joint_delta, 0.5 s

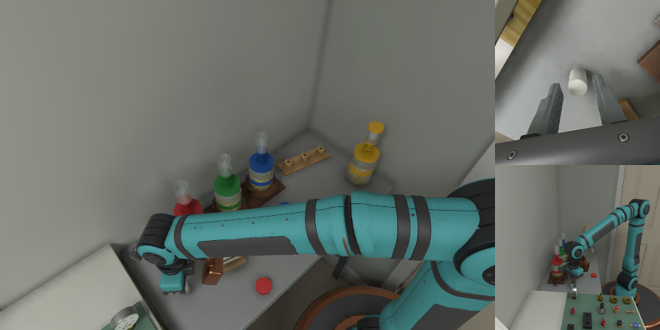R joints -30 -2 116 0 65 165, 533 279 823, 0 0 -100, 71 -71 0, 36. Camera 194 389 1595, 46 -50 -73, -75 -67 -2

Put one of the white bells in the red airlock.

R500500500500501500492
